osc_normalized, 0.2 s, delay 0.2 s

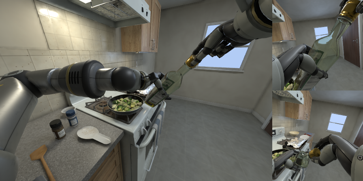R 541 23 428, 36 53 -77, 93 -13 34, 24, tips 11 21 104, 21 57 105, 5 58 105, -9 36 47, -19 35 42. L 598 96 309, 46 -59 -67, -86 -11 -50, 62, tips 13 -1 106, 18 -83 106, 3 -70 107, -10 -74 102, -24 -73 92. Head 28 22. Camera 223 43 441, 82 43 -37, 47 -88 0

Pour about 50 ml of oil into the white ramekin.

[-0.001, -0.003, 0.000, -0.191, -0.282, 0.385, 0.77, 0.010, 0.037, -0.025, -0.003, -0.011, -0.007, -0.002, -0.018, -0.013, 0.000, 0.000, 0.000, 0.000, 0.000, 0.000, 0.000, 0.000, 0.000, 0.000, 0.000, 0.000, -0.18, 0.000, 0.000, 0.000, 0.000, 0.000, 0.000, 0.000, 0.000, 0.000, 0.000, 0.010, 0.000, 0.000, 0.000, 0.000, 0.000, 0.000]
